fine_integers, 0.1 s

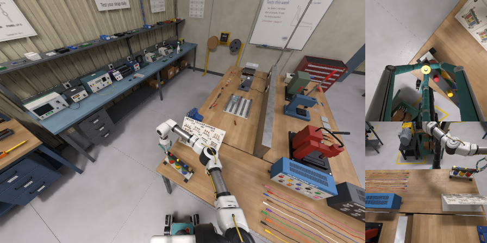R 607 128 178, 0 0 -100, -34 -94 0, 22, tips 0 -18 199, 15 8 198, -15 9 199. Base. Camera 59 -4 1137, 68 -1 -73, -2 -100 0
60680,12816,17823,-30916,5417,6,2245,0,-1838,19879,1494,834,19847,-1501,878,19855,0,0,0

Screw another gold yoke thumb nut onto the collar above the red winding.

60692,12831,17811,-27437,15237,12,717,0,-1338,19779,557,678,19563,-562,253,19529,3,10,0
